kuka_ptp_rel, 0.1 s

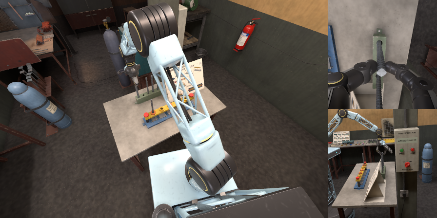R joints -23 42 -5 86 4 49 0, 787 268 247, 6 2 -100, 95 29 6, 11, tips 0 -21 175, 30 119 162, 0 13 177, -30 118 163. Torso joints 608. Camera 12 189 928, 57 -12 -82, -20 -98 0

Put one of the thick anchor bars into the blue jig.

PTP_REL {A1 -0.01, A2 -0.88, A3 -0.03, A4 -0.46, A5 -0.12, A6 1.36, A7 0.09}
GRIP(0.0)
SET_index({index_x 0.0, index_y -2.4, index_z 1.9})
SET_middle({middle_x 0.0, middle_y -0.9, middle_z 0.0})
SET_ring({ring_x 0.0, ring_y -2.5, ring_z 1.9})
